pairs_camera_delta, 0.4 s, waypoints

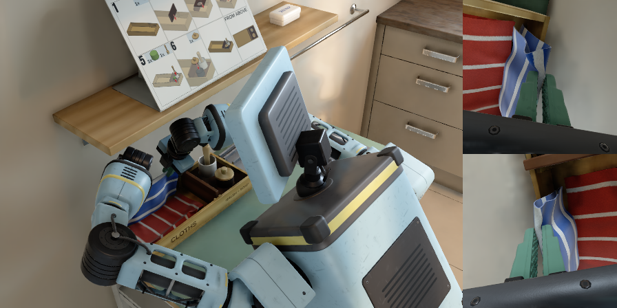R -194 52 1452, -33 50 80, 65 73 -19, 8. L -308 128 1358, -33 50 80, -66 -73 19, 8. Base. Camera 1052, -4 -79 -61

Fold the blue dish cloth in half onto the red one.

R: position x=+10 y=+16 z=+1 rotation rx=-1.7 ry=+1.2 rz=-1.5 grip=+1 | L: position x=+11 y=+16 z=+1 rotation rx=-1.7 ry=+1.2 rz=-1.5 grip=+1 | base forward=+0 left=+0 turn_left=+0.0
